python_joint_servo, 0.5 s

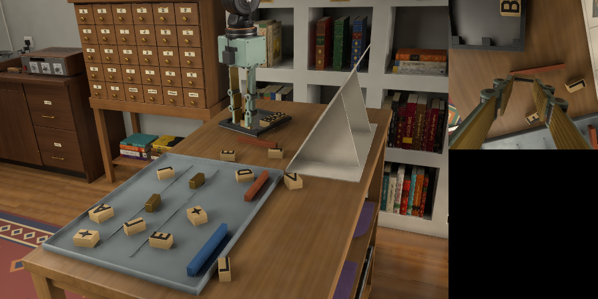R joints 44 56 81 -1 45 -18, 687 -631 92, -2 1 -100, -42 -91 0, 41. Torso joints 221. Camera -442 -1117 533, 82 40 -41, 42 -91 -6
arm.servo_j([0.761, 0.971, 1.410, -0.017, 0.784, -0.319])
arm.gripper.move(0.041)
torso.move(0.221)

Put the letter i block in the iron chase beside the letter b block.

arm.servo_j([0.691, 1.083, 1.155, -0.005, 0.901, -0.347])
arm.gripper.move(0.037)
